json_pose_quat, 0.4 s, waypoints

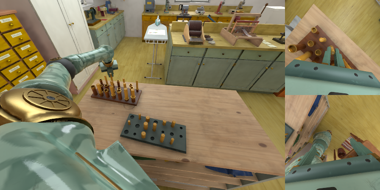R 329 -336 368, 0 1 -100, 0 -100 -1, 110. L 418 719 138, 13 29 -95, 92 -40 0, 12. Base. Camera 95 58 612, 50 51 -70, 71 -70 0
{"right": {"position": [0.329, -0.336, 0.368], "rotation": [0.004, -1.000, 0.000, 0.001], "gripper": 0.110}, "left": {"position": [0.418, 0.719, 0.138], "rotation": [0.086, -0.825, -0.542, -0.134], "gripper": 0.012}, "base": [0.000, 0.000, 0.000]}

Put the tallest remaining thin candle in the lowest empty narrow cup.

{"right": {"rotation": [0.000, -1.000, 0.000, 0.001]}, "left": {"position": [0.417, 0.719, 0.128], "gripper": 0.000}, "base": [0.000, 0.001, -0.001]}
